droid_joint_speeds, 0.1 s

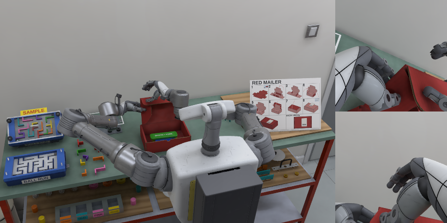R joints 68 36 -65 104 2 -52 111, 736 81 264, 46 62 -63, 83 -5 56, 52, tips 13 16 134, 25 84 136, 7 83 135, -11 84 131. L joints 87 61 -110 95 49 15 137, 736 102 175, -13 -95 -29, -95 4 29, 25, tips 15 -29 134, 25 -70 135, 7 -71 135, -11 -72 131. Torso joints 690. Base. Camera -843 435 1274, 79 -24 -57, -28 -96 1

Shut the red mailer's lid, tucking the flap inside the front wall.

[0.00, 0.00, 0.00, 0.00, 0.00, 0.00, 0.00, 0.47, 0.000, 0.000, 0.000, 0.000, 0.000, 0.000, 0.000, 0.000, 0.000, 0.000, 0.000, 0.000, -0.08, 0.05, -0.01, 0.00, -0.02, 0.07, -0.06, 0.67, -0.005, -0.013, 0.002, 0.000, 0.017, 0.001, 0.000, 0.023, 0.001, 0.000, 0.025, 0.000, 0.000, 0.000, 0.000, 0.00]
